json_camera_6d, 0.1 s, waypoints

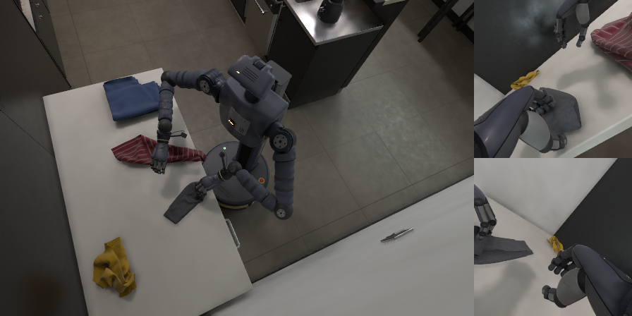R -381 58 1450, -14 81 57, -2 57 -82, 30, tips 15 24 124, 21 69 125, 4 69 125, -13 70 122, -28 72 109. L -180 153 1498, -39 49 78, 84 -18 52, 57, tips 15 -11 125, 21 -83 125, 4 -84 126, -13 -84 122, -27 -87 109. Base. Camera 2252, 11 -41 -90
{"right": {"position": [-0.381, 0.058, 1.450], "rotation": [0.990, 0.126, 0.065, -0.018, 0.569, -0.822], "gripper": 0.030, "thumb": [0.015, 0.024, 0.124], "index": [0.021, 0.069, 0.125], "middle": [0.004, 0.069, 0.125], "ring": [-0.013, 0.070, 0.122], "little": [-0.028, 0.072, 0.109]}, "left": {"position": [-0.180, 0.153, 1.498], "rotation": [-0.391, -0.856, 0.339, 0.836, -0.176, 0.520], "gripper": 0.057, "thumb": [0.015, -0.011, 0.125], "index": [0.021, -0.083, 0.125], "middle": [0.004, -0.084, 0.126], "ring": [-0.013, -0.084, 0.122], "little": [-0.027, -0.087, 0.109]}, "base": [0.000, 0.000, 0.000]}

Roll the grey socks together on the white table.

{"right": {"position": [-0.381, 0.058, 1.450], "rotation": [0.990, 0.126, 0.065, -0.018, 0.569, -0.822], "gripper": 0.029, "thumb": [0.015, 0.025, 0.124], "index": [0.021, 0.070, 0.125], "middle": [0.004, 0.069, 0.125], "ring": [-0.013, 0.070, 0.122], "little": [-0.028, 0.072, 0.109]}, "left": {"position": [-0.182, 0.159, 1.510], "rotation": [-0.392, -0.854, 0.343, 0.876, -0.234, 0.421], "gripper": 0.037, "thumb": [0.016, -0.022, 0.124], "index": [0.021, -0.077, 0.125], "middle": [0.004, -0.079, 0.125], "ring": [-0.013, -0.078, 0.122], "little": [-0.027, -0.080, 0.109]}, "base": [0.000, 0.000, -0.001]}
